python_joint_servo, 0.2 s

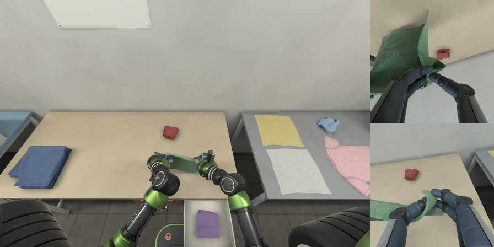R joints -13 -27 129 42 -52 73, 453 -91 1055, 78 6 -62, 2 -100 -6, 0, tips 0 -5 141, 12 6 144, -12 6 144. L joints -38 -19 129 -59 -82 -73, 449 101 1062, 65 -13 -75, 42 88 21, 0, tips 0 3 140, 12 -7 144, -12 -10 145. Torso joints 762. Base. Head 0 52. Camera 107 0 1762, 62 0 -78, 0 -100 0
right.servo_j([-0.233, -0.475, 2.260, 0.741, -0.902, 1.266])
right.gripper.move(0.000)
right.move_thumb(0.000, -0.005, 0.141)
right.move_index(0.012, 0.006, 0.144)
right.move_middle(-0.012, 0.006, 0.144)
left.servo_j([-0.669, -0.335, 2.244, -1.021, -1.425, -1.266])
left.gripper.move(0.000)
left.move_thumb(0.000, 0.003, 0.140)
left.move_index(0.012, -0.007, 0.144)
left.move_middle(-0.012, -0.010, 0.145)
torso.move(0.762)
base.move(0.000, 0.000, 0.000)
head.move(0.001, 0.900)

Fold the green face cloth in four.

right.servo_j([-0.247, -0.528, 2.286, 0.759, -0.829, 1.205])
right.move_thumb(0.000, 0.014, 0.130)
right.move_index(0.012, -0.010, 0.136)
right.move_middle(-0.012, -0.010, 0.136)
left.servo_j([-0.672, -0.356, 2.260, -1.023, -1.406, -1.275])
left.move_thumb(0.000, -0.014, 0.130)
left.move_index(0.012, 0.009, 0.136)
left.move_middle(-0.012, 0.010, 0.135)
head.move(0.004, 0.901)
